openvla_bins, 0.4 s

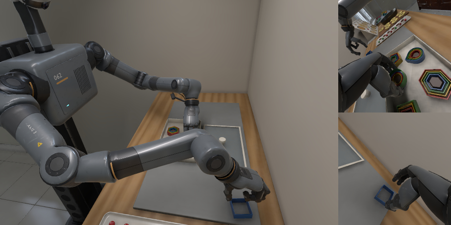R 215 243 559, 9 85 53, 100 -9 -2, 61, tips 16 8 124, 27 85 125, 6 85 125, -13 40 66. L 92 105 878, 9 85 52, 10 -53 84, 53, tips 16 -12 124, 27 -81 124, 6 -81 125, -13 -42 57. Base. Camera 606, -9 -85 -53

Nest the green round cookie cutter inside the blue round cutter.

128 128 128 128 128 128 161 128 128 128 128 128 128 128 128 128 128 128 128 128 131 130 128 128 128 101 128 128 128 128 128 128 128 128 128 128 128 128 128 128 128
